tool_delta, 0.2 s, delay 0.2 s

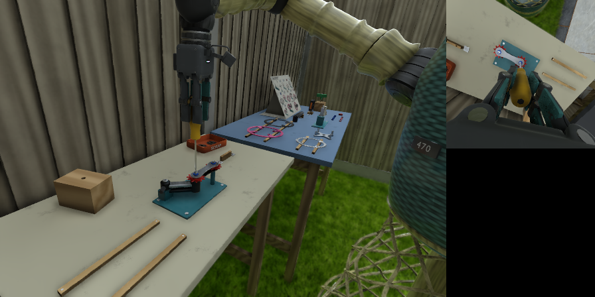R -58 129 530, 0 100 0, -35 0 -94, 25. Camera 369, 2 38 93, 100 -6 0

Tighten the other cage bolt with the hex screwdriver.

R501500505500500500475
